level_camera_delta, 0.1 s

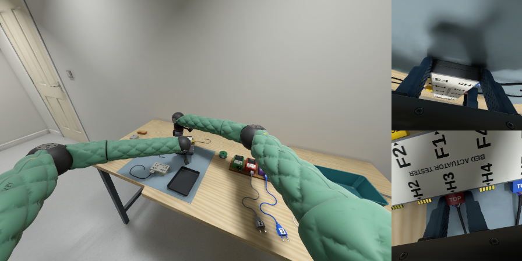R -116 583 831, 0 100 0, -2 0 -100, 23. L -66 581 717, 1 79 61, -100 -1 2, 69. Camera 600, 0 49 87, 100 0 0

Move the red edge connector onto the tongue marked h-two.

R497501499500500500477 L501506500499501500490
